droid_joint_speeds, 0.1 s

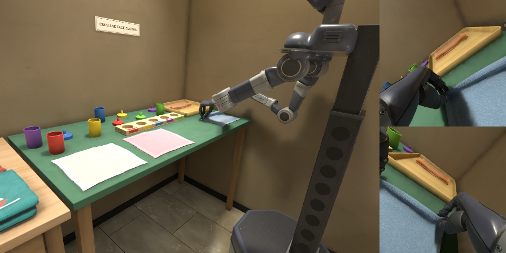R joints 16 21 -12 84 11 -52 -5, 621 -234 37, 28 4 -96, 96 0 28, 8, tips 12 37 125, 22 51 126, 4 69 125, -13 53 121, -28 55 109. L joints 7 57 -83 67 5 -60 78, 630 -32 37, 28 -5 -96, -96 0 -28, 4, tips 15 -34 125, 21 -53 125, 4 -54 126, -13 -47 122, -27 -49 109. Torso joints 575. Base. Camera -140 1089 417, 59 -74 -33, -77 -64 7

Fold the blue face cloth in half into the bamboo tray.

[-0.04, 0.25, 0.00, -0.19, -0.02, -0.33, 0.09, 1.00, 0.000, 0.000, 0.000, 0.000, 0.000, 0.000, 0.000, 0.000, 0.000, 0.000, 0.000, 0.000, 0.000, 0.000, 0.000, -0.09, 0.13, 0.14, -0.19, 0.46, 0.01, -0.32, 1.00, 0.000, 0.000, 0.000, 0.000, 0.000, 0.000, 0.000, 0.000, 0.000, 0.000, 0.000, 0.000, 0.000, 0.000, 0.000, 0.000, 0.000, 0.000, 0.00]
